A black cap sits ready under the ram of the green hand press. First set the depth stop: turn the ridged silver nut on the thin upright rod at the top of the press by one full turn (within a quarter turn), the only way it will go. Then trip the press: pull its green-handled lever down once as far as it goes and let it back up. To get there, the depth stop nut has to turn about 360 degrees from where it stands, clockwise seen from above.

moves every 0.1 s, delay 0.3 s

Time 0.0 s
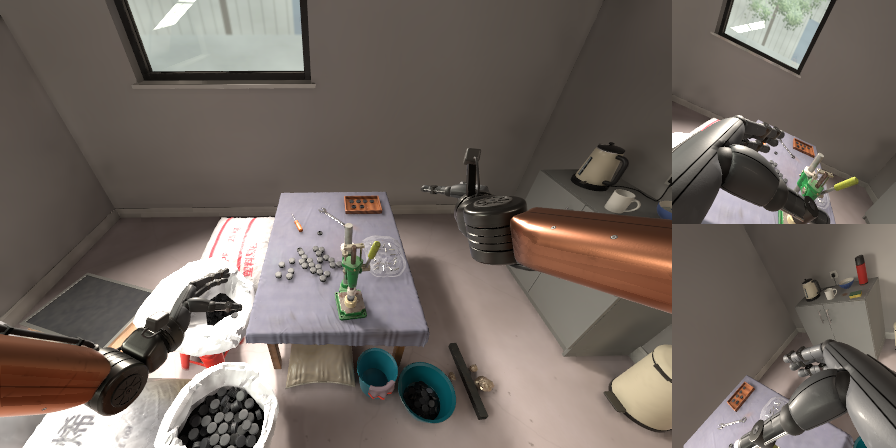C538 R551570369457530585590519539081t513490603i518589604m503590605r489590602e568526251 L446609342584525549550502413081t513510603i518411604m503411605r489410602e414535261

hold
Lt506497501i500497499m500499500
Lt531478501i501492497m500492499r500497499
Lt548452489i503480488m500481496r499489496
Lt541431472i504474481m500470487r497477488
Lt508426461i504477481m500472483r496475483
Lt488448469i502486487m500486490
Lt482474485m500492493r498490491
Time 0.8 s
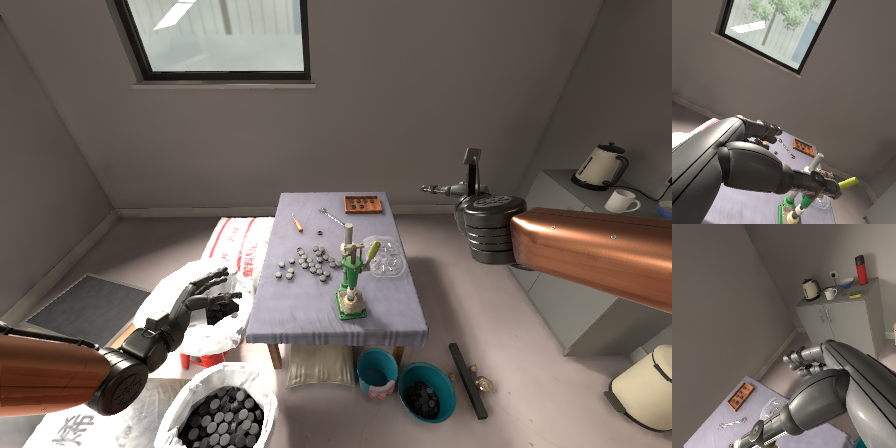C538 R551570369457530585590519539081t513490603i518589604m503590605r489590602e568526251 L446609342584525549550502413069t554479600i519398598m503396603r489402600e414535261

Lt488491496m501495495
Lt493496499i500497496
R500501500 L500501500i500498498m500499498r500499499
R500505500e500506500 L500505500i500498497r500499498e500506500
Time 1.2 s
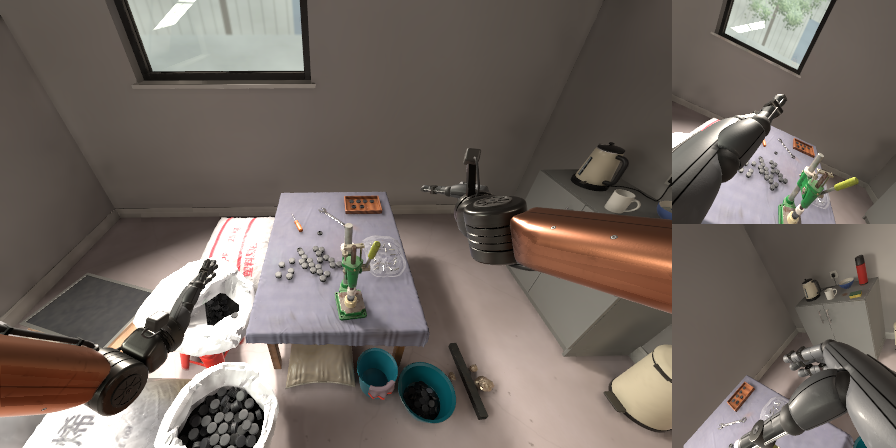C538 R551570369457530585590519539081t513490603i518589604m503590605r489590602e568526251 L446609342584525549550502413027t552416564i522381584m503373588r485379583e414535261

R500511500e500512500 L500511500t499499499i500498498e501512499
R500517500e500518499 L500517500e501517499
R500521500e500520500 L500521500i500501500r500499499e500521500
R500525499e500521501 L500525500i501500500e498524503
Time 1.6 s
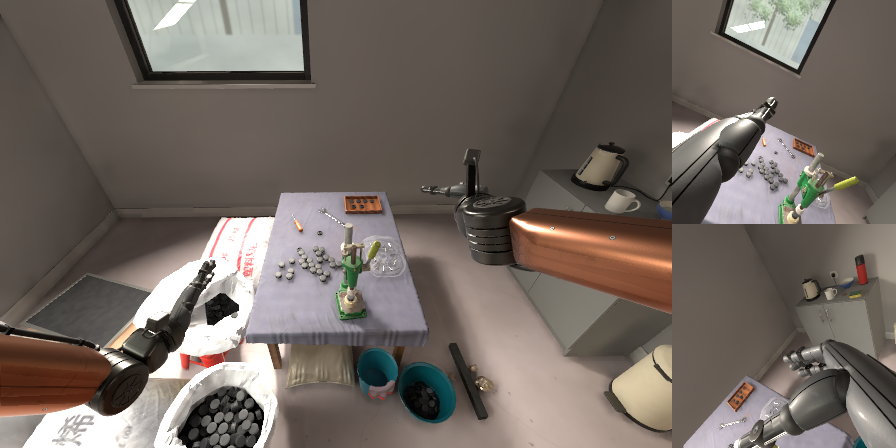C538 R551570369457530585590519539081t513490603i518589604m503590605r489590602e568527251 L446610342584525549550502413025t547413564i522379582m504372585r485378582e414536261

R500526499e500521502 L500525500i501500500e497524504
R500522500e500520501 L500522500r500498498e498521502
R501520500e500520501 L500521499i500501501e499520501
R501518500e500520500 L500518499e501519499
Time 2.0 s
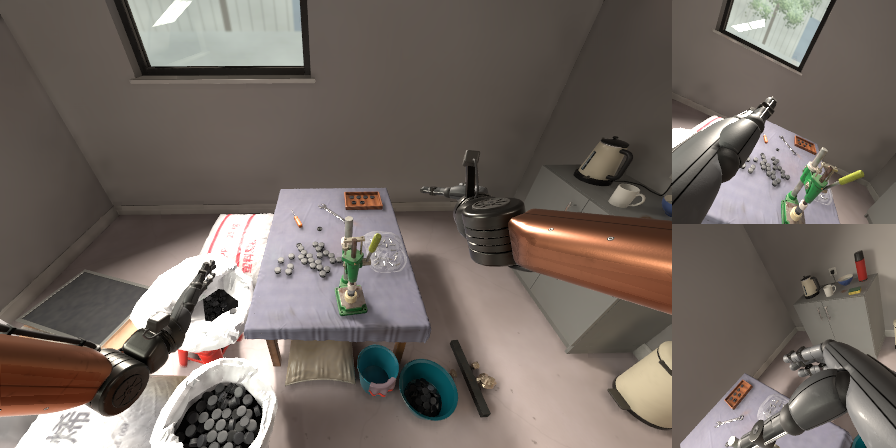C538 R551571369457530585590519539081t513490603i518589604m503590605r489590602e568527252 L446611342584525549550502413025t546413563i523379581m503372585r485378582e413537263

R500519500e500520500 L500519500e501519499
R500520500e500520500 L500520500e500521500
R500519500e500520499 L500519500e500520499
R500519499e500520499 L500519500e501519499
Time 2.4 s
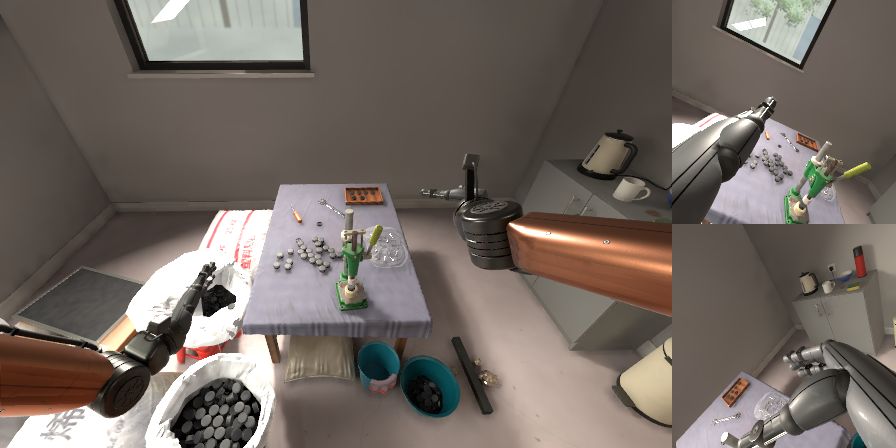C538 R552571369457530585590519539081t513490603i518589604m503590605r489590602e568527252 L446611342584525549550502413025t546413563i523380582m503372585r485377581e413537263

R500519499e500520499 L500520499e501520500
R500519500e500520500 L500519500e500520499
R500520500e500520500 L500520500e500520500
R500520500e500520500 L500520500e500520500
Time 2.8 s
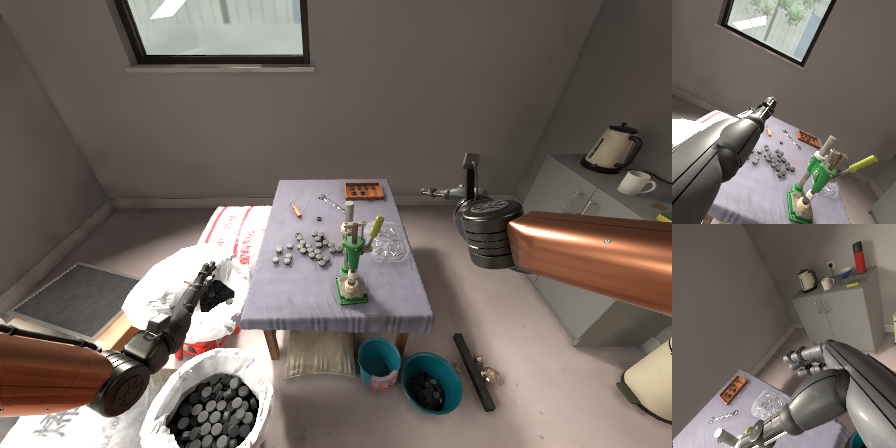C538 R551571369457530585590519539081t513490603i518589604m503590605r489590602e568527252 L446611342584525549550502413025t546413563i523380582m503372585r485377581e413537263

R500520500e500521500 L501520500e500521500
R500520500e500521500 L500520500e500520499
R500519500e500520499 L500519499e501519499
R500515500e500520498 L500515499e503517496
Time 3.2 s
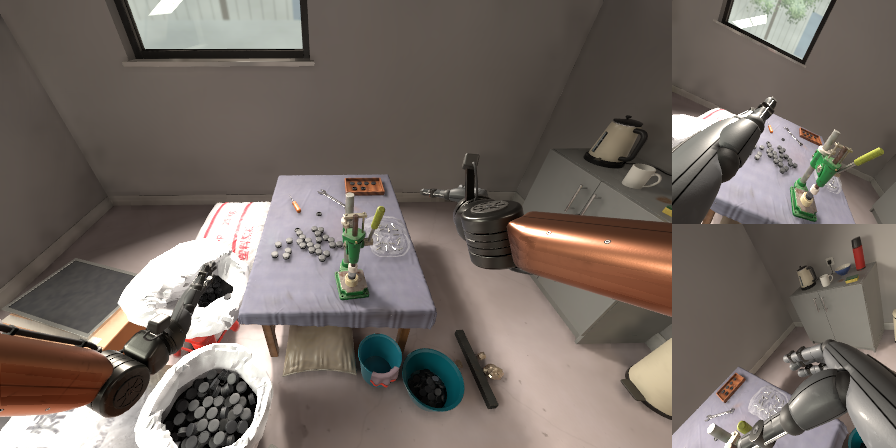C538 R552571369457530585590519539081t513490603i518589604m503590605r489590602e568527252 L446611342584525549550502413025t546413563i523380582m503372585r485377581e413537263

R500509499e500516497 L500509500e503512495
R500504499 L500504500e502506497
hold
hold
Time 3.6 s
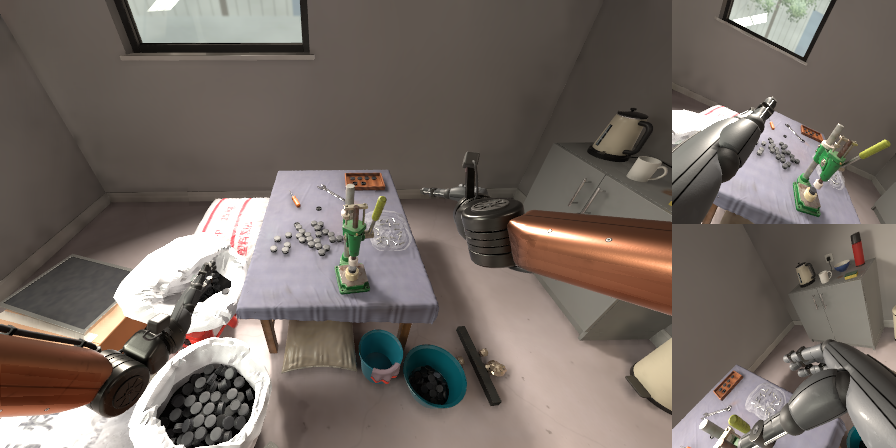C538 R551570369457530585590519539081t513490603i518589604m503590605r489590602e568527251 L446610341584525549550502413025t546413563i523380582m503372585r485377581e414536261

R499504505501497497500t500504501i500496501m500495500r500495500
R498508511502494493500t500512501i500488501m500488500r500488500 L501501501
R498512518504492489500t500512501i500487501m500488500r500488500 L508503508500500499500
R497514522505490487500t500512500i500489500m500488500r500489500 L516505517500499498500
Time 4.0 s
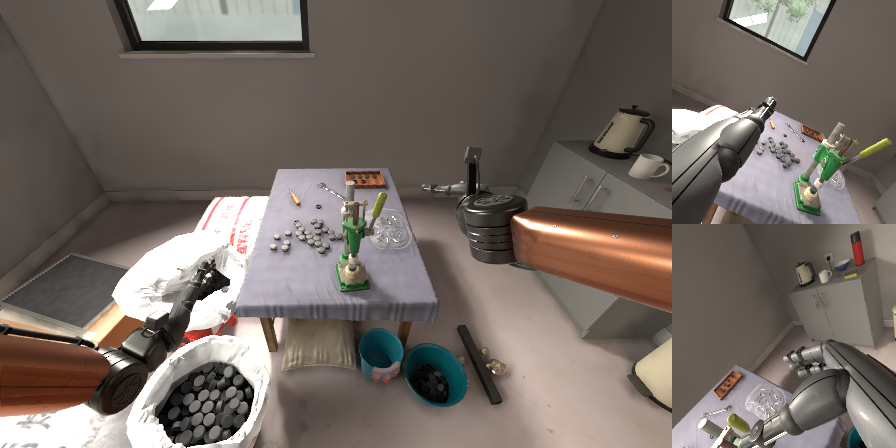C538 R551569370457530585590518540081t513490603i518589604m503589605r489590602e568526252 L446609342584525549550502413025t546413563i523380582m503372585r485377581e414535261

R496516524505489486500t500504500i500499500m500499500r500495500 L524507527500499497500
R496516524505489486500t501515500i500493500m500495500r500495500 L530509533500499496500
R497516525505489486500t500505500i500498500m500498500 L533511534500499496500
R497516526506489485500t501515498i500491499m500494499 L534511534501499496500
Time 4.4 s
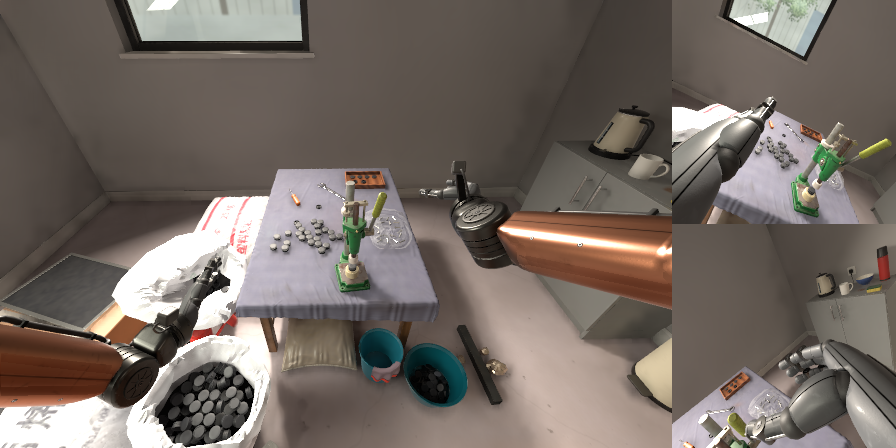C538 R550575378451533581585501552058t513504605i518574606m503575605r490575602e568528262 L451611347584523550551501414025t546413563i523380582m503372585r485377581e413538269

R496516526506488485500t499496500i500500499m500498500 L534510534501498496500
R496515525505488486500 L534510534500498496500
R496515525505489486500i500503500 L535511534500499496500
R496515524505489485500 L535511534500499496500
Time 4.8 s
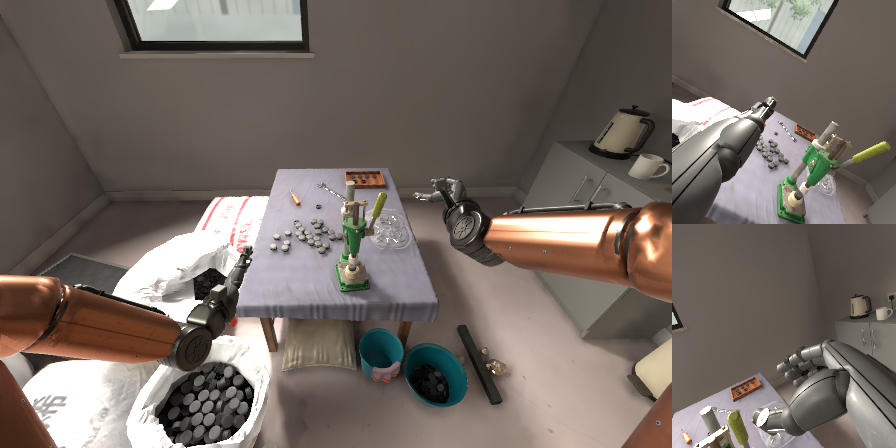C538 R548582389445538575573478565041t513516604i518568605m503571605r490572602e571534276 L466615362585517551552498414025t546413563i523380582m503372585r485377581e415547286

R496515524505489485500 L534510534501498496500
R496515523505489486500 L533510533501498496500
R495515522506488486500 L533510534500499496500
R495514521506489486500 L533510535500499496500
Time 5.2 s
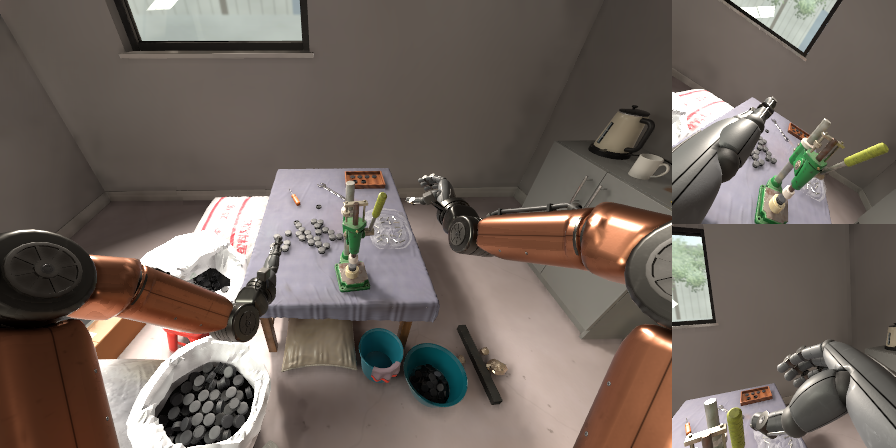C538 R546589400442545568554459574050t512508605i518571605m503571605r490572602e573542287 L482619377585511552553494415025t546413563i523380582m503372585r485377581e423558301

R496513519505489486500 L533510535500498496500
R495512518505489486500 L533510535500498496500
R495511516505489486500 L532510536501499495500
R493510514505489486500 L530510536501499494500
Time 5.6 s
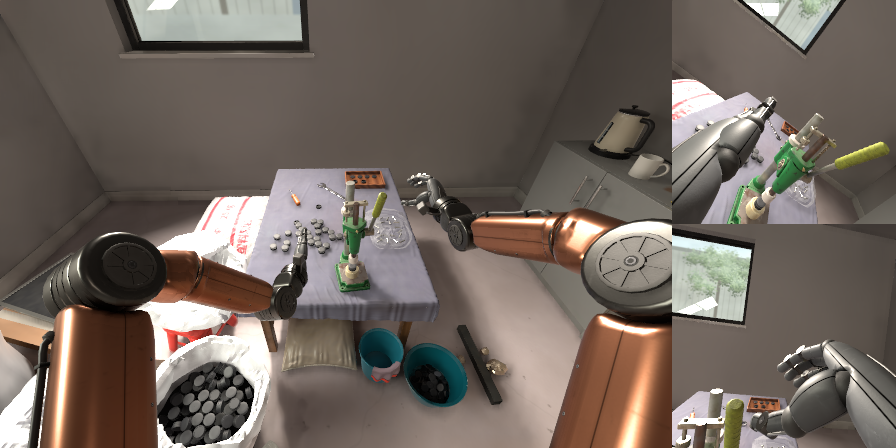C538 R544596409441552562531444577050t512508605i518571605m503571605r490572602e576553297 L497624393584506554554491416025t546413563i523380582m503372585r485377581e433570312

R494509511505490487500 L525508533500498495500
R495507508504491489500 L520506530500498495500
R496504505503493491500 L513503524501498495500
R496503503502495494500 L507502518500498496500
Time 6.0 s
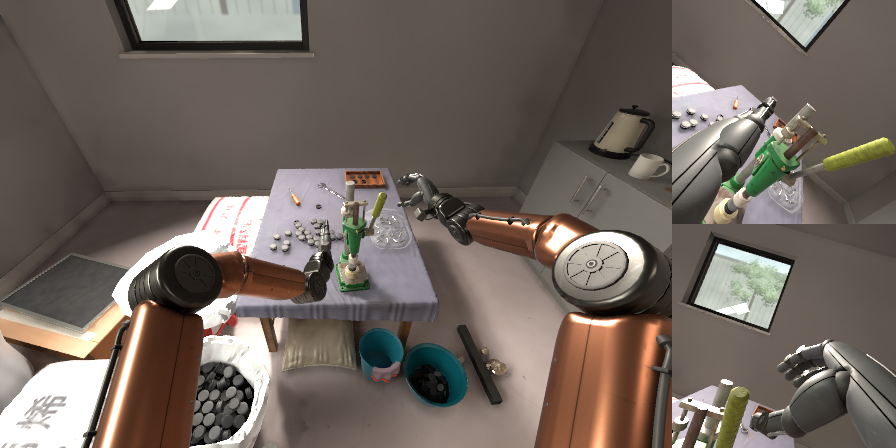C538 R542601416443560556505434575050t512508605i518571605m503571605r490572602e577562303 L511628408583499555555488417025t546413563i523380582m503372585r485377581e445584319

R497501501501498497500 L502501509500499498500
hold
hold
hold
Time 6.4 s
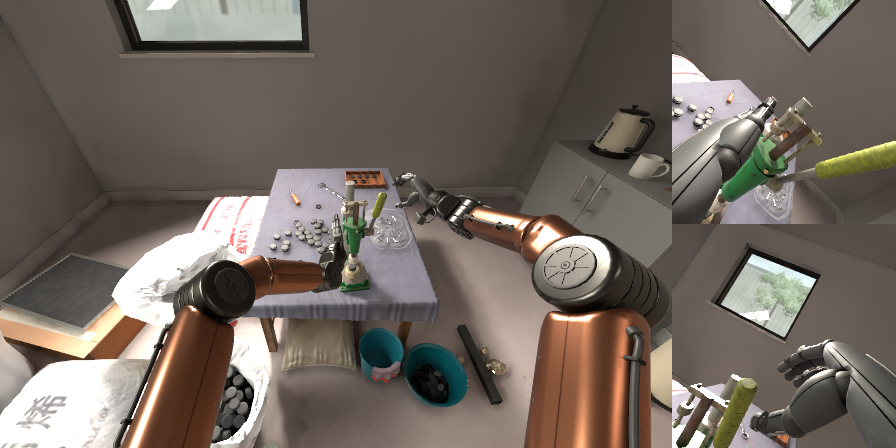C538 R541604418445564554490431572050t512508605i518571605m503571605r490572602e575564306 L516629418582493557556484418025t546413563i523380582m503372585r485377581e452591321

L500499500
hold
hold
R500499500
hold
R500499499
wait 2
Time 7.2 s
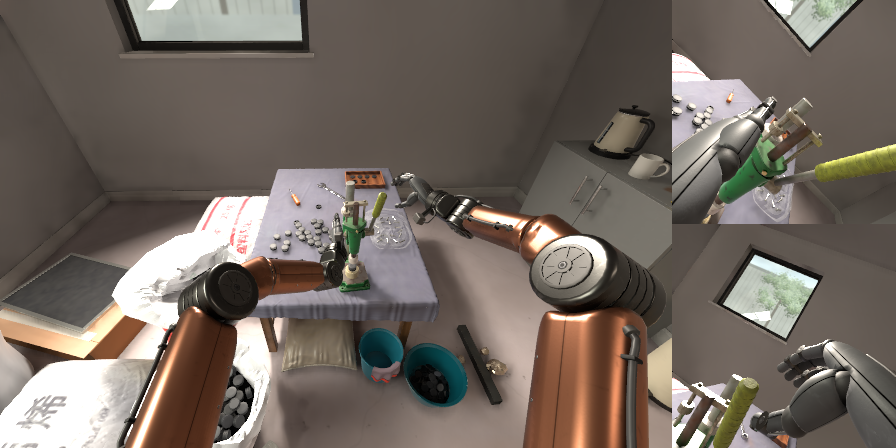C538 R540603418445564554490431572050t512508605i518571605m503571605r490572602e575564306 L516629418582493557556484418025t546413563i523380582m503372585r485377581e452591321

L503498506
L505497512
L507498514
L506499513
L506500511
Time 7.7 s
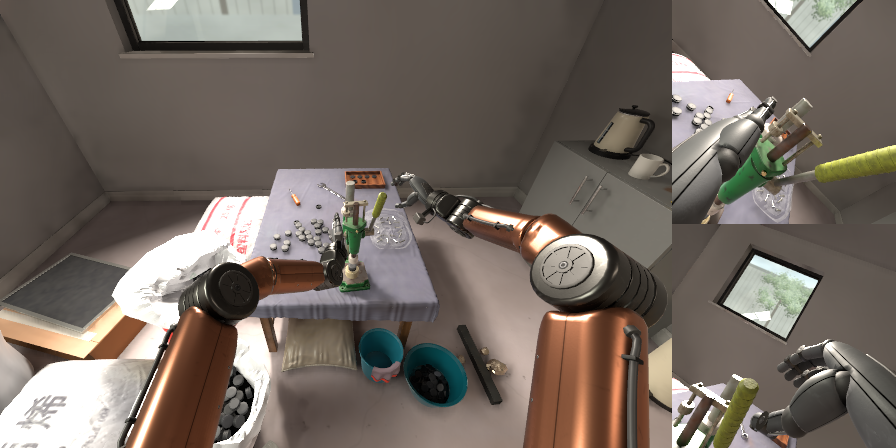C538 R540603418445564554490431572050t512508605i518571605m503571605r490572602e575564306 L517629420582493557556484418025t546413563i523380582m503372585r485377581e454593321

L506500507
L505500504
L504500502m500501501
Lm500501501
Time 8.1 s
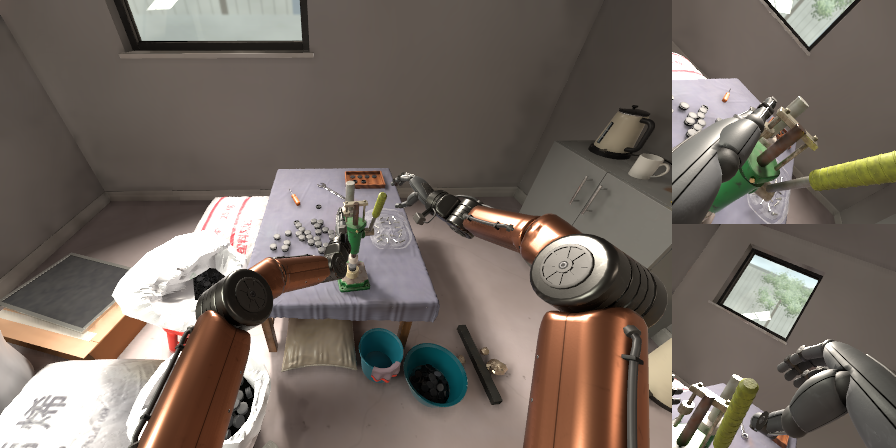C538 R540603418445564554490431572050t512508605i518571605m503571605r490572602e575564306 L519629426582493557555484418025t546413563i523380582m503372585r485377581e458597322

hold
Lm500503504
hold
Lm500501502
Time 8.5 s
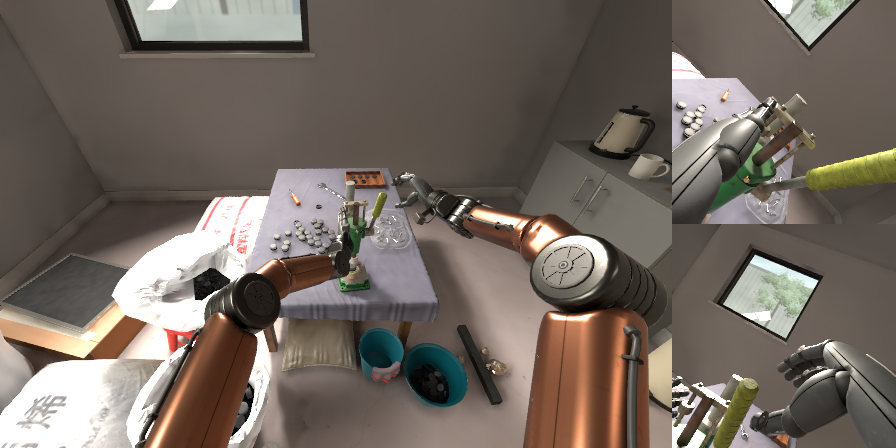C538 R540603418445564554490431572050t512508605i518571605m503571605r490572602e575564306 L521629426582493557556484419025t546413563i523380582m504370584r485377581e460598322

Lm500501502
L502499500m500502503
L504500500
L504500500
L503500501m500504505
L503501503
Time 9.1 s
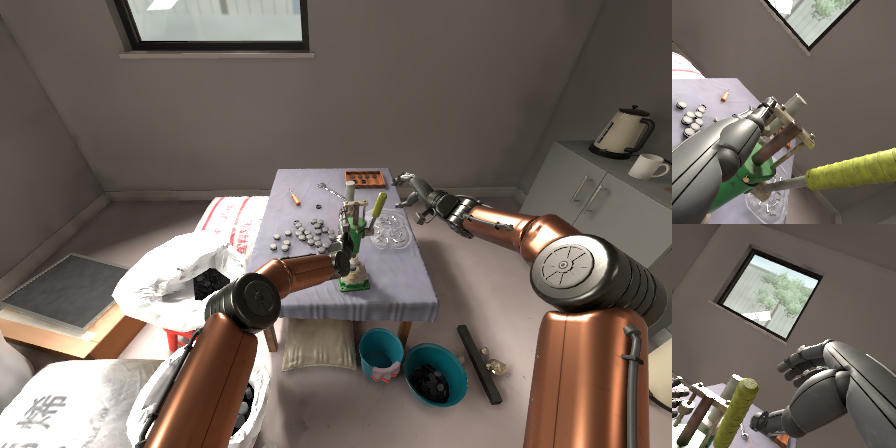C538 R541603418445564554490431572050t512508605i518571605m503571605r490572602e575564306 L521629426582493557556484419026t546413563i523380582m504369583r485377581e460598322

L503501505m499505506
L503500505r500501501
L502500505m498505506r500501501
L502500504m499505506
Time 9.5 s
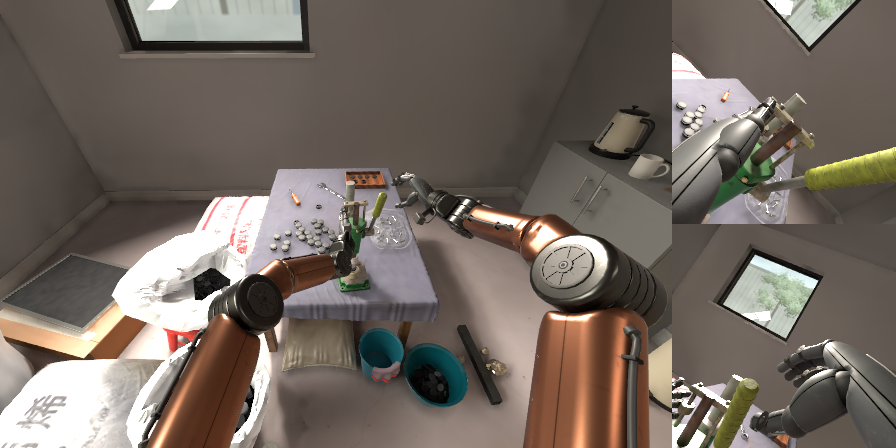C538 R541603418445564554490431572050t512508605i518571605m503571605r490572602e575564306 L521629428581493558556485419026t546413563i523380582m505369583r485377581e462600322

Lm499505505
L504500500
Lr500499498
Lr500499498
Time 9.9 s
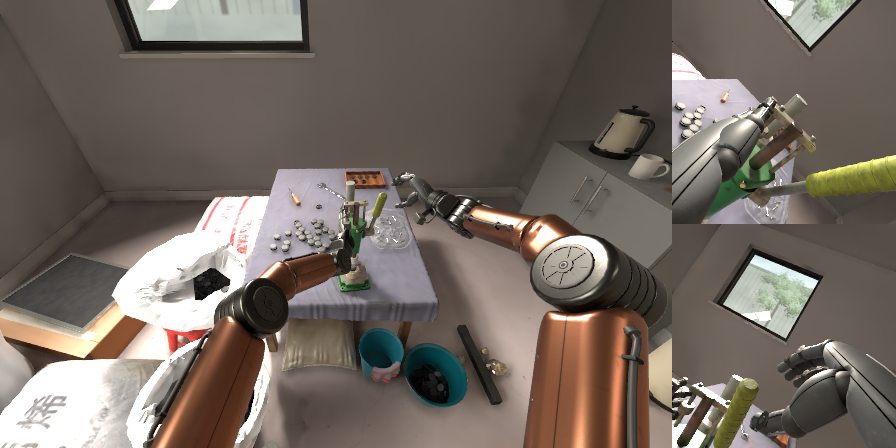C538 R541603418445564554490431572050t512508605i518571605m503571605r490572602e575564306 L521629430581493558557484419025t546413563i523380582m504370585r485379583e463602321

L501499499m499504504r499500498
L496499499r499501499
L494499495500502501500m499504504r499500498
L494500488501501503500m500503504r500499497
